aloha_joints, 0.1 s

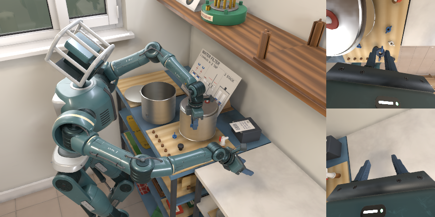R joints 83 28 -86 56 -107 38 15, 755 -182 134, 72 25 -64, 33 -94 0, 60. L joints 118 7 -126 70 -52 74 63, 533 42 173, 0 1 -100, 25 -97 -1, 23. Torso joints 381. Base. Camera 452 -1111 1108, -5 81 -59, 100 6 0
[2.066, 0.118, -2.193, 1.229, -0.902, 1.288, 1.104, 0.21, 1.451, 0.492, -1.499, 0.984, -1.859, 0.670, 0.254, 0.55, 0.381, 0.000, 0.000, 0.000]

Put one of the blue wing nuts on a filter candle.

[2.111, 0.179, -2.200, 1.170, -0.872, 1.376, 1.324, 0.11, 1.452, 0.491, -1.498, 0.983, -1.859, 0.672, 0.254, 0.55, 0.380, 0.000, 0.000, 0.000]
